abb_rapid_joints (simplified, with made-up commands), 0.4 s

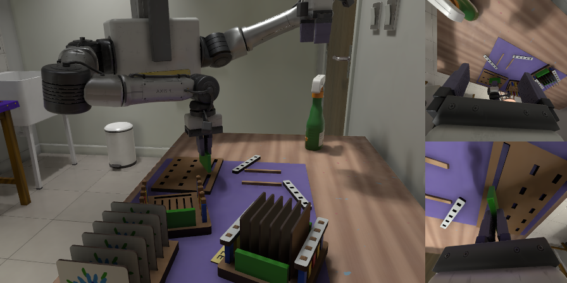R joints 85 16 -96 112 82 -85 104, 398 22 90, 0 0 -100, -12 -99 0, 8. L joints 131 60 -107 105 114 -103 -63, 450 340 378, 0 0 -100, 95 -31 0, 94. Torso joints 365. Base. Camera 1218 -311 413, -87 38 -32, 41 91 -3
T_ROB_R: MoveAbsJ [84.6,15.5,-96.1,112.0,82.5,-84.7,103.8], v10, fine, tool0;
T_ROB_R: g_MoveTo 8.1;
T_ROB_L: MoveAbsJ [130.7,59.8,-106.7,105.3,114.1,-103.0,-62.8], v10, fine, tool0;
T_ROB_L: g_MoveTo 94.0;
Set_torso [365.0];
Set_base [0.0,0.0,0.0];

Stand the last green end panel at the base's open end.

T_ROB_R: MoveAbsJ [85.9,19.7,-96.6,110.9,83.7,-84.1,81.0], v100, fine, tool0;
T_ROB_R: g_MoveTo 0.1;
Set_base [-0.1,0.1,0.0];
